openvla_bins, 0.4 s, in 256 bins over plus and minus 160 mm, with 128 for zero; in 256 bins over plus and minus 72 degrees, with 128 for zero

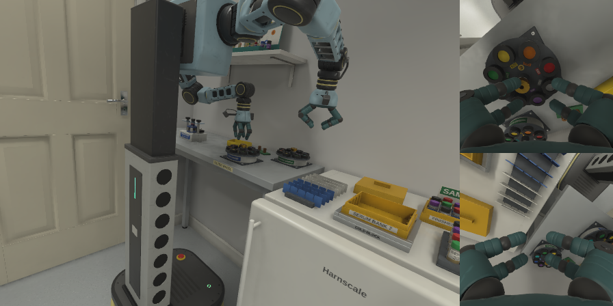R 291 -79 765, -6 91 41, -96 -17 24, 24, tips 18 -20 109, 19 20 109, -19 20 109, -19 -20 109. L 51 -61 1042, -7 96 26, -20 -27 94, 39, tips 19 27 111, 19 -28 112, -19 -27 112, -19 27 112. Base. Camera 1130, 11 -96 -25

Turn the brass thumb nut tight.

128 128 128 128 128 128 54 128 128 128 128 128 128 128 128 128 128 128 128 101 80 177 128 141 118 88 128 128 128 128 128 128 128 128 128 128 128 128 128 128 128
